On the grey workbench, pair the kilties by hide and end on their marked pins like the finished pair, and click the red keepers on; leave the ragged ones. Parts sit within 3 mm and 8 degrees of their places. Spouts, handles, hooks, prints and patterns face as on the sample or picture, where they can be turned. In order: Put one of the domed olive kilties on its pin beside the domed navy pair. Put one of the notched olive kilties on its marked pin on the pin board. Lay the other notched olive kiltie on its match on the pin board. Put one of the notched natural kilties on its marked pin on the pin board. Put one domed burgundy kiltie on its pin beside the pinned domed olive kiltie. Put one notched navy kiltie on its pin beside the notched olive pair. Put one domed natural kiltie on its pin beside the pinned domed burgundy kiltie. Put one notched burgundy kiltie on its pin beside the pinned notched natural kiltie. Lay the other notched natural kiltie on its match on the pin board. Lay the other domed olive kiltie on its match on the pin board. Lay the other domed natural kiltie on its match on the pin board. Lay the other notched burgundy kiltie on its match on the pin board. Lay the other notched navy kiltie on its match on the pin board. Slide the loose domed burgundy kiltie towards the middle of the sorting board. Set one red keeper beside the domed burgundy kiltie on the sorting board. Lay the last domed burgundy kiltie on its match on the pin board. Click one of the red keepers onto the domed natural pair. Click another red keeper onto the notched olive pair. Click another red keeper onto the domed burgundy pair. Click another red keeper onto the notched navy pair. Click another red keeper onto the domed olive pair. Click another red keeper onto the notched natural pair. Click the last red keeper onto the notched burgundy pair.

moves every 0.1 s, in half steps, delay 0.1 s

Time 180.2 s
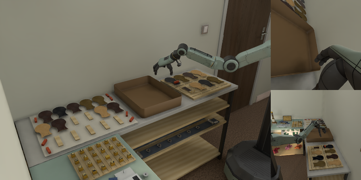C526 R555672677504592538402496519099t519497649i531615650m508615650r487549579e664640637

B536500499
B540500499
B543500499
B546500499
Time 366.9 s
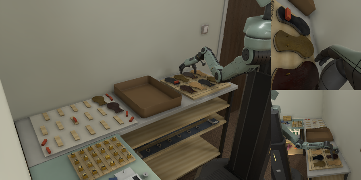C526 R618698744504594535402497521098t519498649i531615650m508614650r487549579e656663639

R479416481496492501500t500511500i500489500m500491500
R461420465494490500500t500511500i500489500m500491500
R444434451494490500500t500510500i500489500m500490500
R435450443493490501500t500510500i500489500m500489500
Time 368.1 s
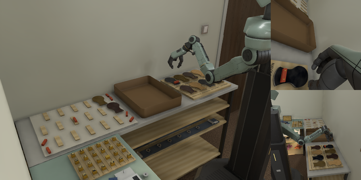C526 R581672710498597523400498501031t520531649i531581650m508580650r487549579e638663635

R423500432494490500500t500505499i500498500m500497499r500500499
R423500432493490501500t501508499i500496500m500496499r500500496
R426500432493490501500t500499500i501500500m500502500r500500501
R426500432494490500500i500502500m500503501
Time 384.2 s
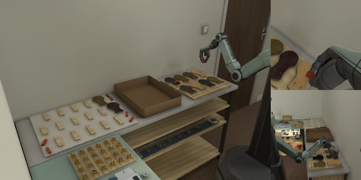C526 R651672744500600500444500583008t520539648i531565649m507567649r487552567e698674664

hold
hold
R495518494500502500500
R492538491
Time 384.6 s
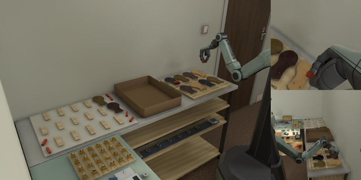C526 R652672744500600500444500583008t520539648i531565649m507567649r487552567e699674665

R492558491500504500500
R495570494500506500500
R497574497
R500566500500502500500
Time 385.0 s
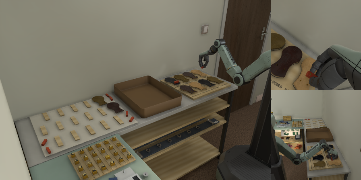C526 R650686742500600500447500585008t520539648i531565649m507567649r487552567e701679658

R500550500
R500532500
R502516499
R502504499
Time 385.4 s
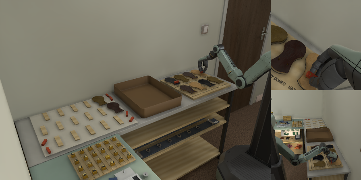C526 R650696742500600500448500585008t520539648i531565649m507567649r487552567e703683653

R500500500
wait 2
R500500500
R500502500500502500500
R500508500
R499510498
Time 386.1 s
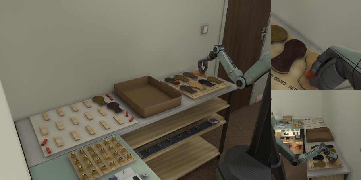C526 R650697742500600500448500586008t520539648i531565649m507567649r487552567e703683653

R502514499
R502518499
R500512500
hold
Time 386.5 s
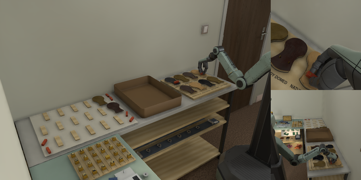C526 R650699742500600500449500586008t520539648i531565649m507566648r487552567e703684652

hold
R500512500
R500516500
R500516500t502524492i497488496m500491496
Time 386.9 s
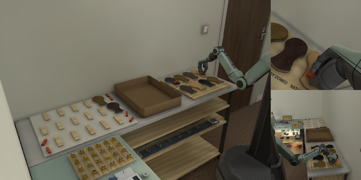C526 R650700742500600500449500586008t520538648i531565649m507566648r487552567e704684651

hold
hold
hold
R498506501
R498500501
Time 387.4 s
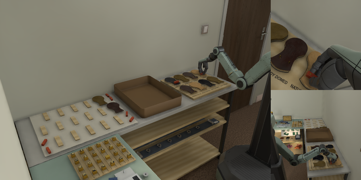C526 R650700742500600500449500586008t520538648i531565650m508566648r487552567e704684651

R498498501
R500496500
hold
hold
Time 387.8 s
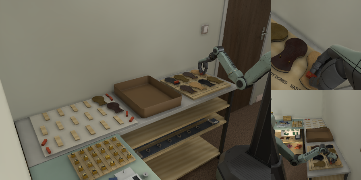C526 R650699742500600500449500586008t520538648i531565650m508566649r487552567e703684652

Rt501513497i498494498m500495498
Rt500501500i500499500m500499500
Rt500499500i500501500m500501500
hold
R500498500t500500499i500501499m500501499
Ri500501500m500501500
Rt500497499i500504500m500504500
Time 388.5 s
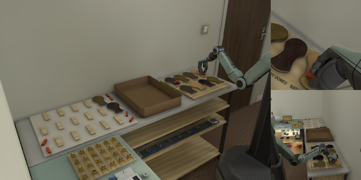C526 R650699742500600500449500586013t520535649i531567650m508568649r487552567e703684652

Ri500503500
Rt500498500m500502500
Rt500501500i500504500m500503500r500498505
R500498500t500498501i500509501m500507501r500499506
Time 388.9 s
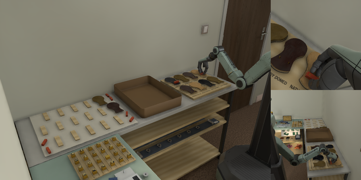C526 R650699742500600500449500586019t520533648i531570650m508571649r487552567e703684652

R500494500i500509501m500508501r500499506
R500486500t500499501i500506500r500499506
R500476500t500501500r500499506
R499458498500498500500r500499505
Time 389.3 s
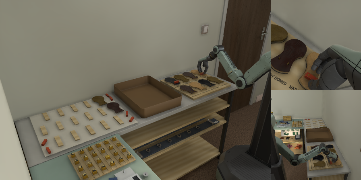C526 R650696742500600500449500586029t520531649i531579650m508579650r487549576e703683653

R496436493500496500500
R485424479500494500500
R468424459500492500500
R452438441500490500500
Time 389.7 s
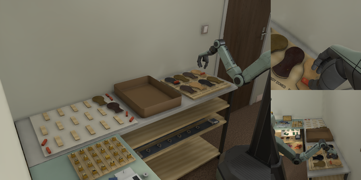C526 R648682739500600500446500584028t520532649i531580650m508579650r487549580e700680657

R441454429500488500500
R438470422497488500500
R436482420497490500500
R435490419499490498500
